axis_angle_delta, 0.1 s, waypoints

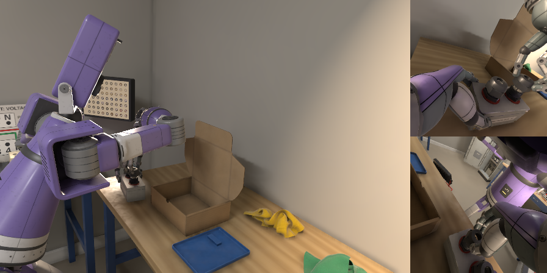R 346 82 127, 0 0 -100, -89 -46 0, 30, tips 15 24 124, 24 69 125, 6 69 125, -10 43 56. L 364 168 46, -18 -82 -54, -98 21 0, 70, tips 15 -4 124, 24 -90 126, 6 -89 125, -10 -43 55. Base. Camera -155 -968 626, 61 74 -29, 78 -62 6

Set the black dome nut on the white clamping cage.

right position: -0.1 0.0 -1.0; gripper: 1.5; thumb: 0.2 1.9 -0.5; index: -0.2 -0.8 -0.2; middle: -0.1 -1.0 -0.4; ring: 0.0 -0.1 0.0
left position: 0.1 0.0 0.1; rotation: -0.07 0.13 0.99 0.2; gripper: 5.6; thumb: 0.2 -3.2 -0.4; index: -0.1 1.5 0.0; middle: 0.0 1.6 -0.2; ring: 0.0 0.0 0.0
base: -0.1 0.0 0.0
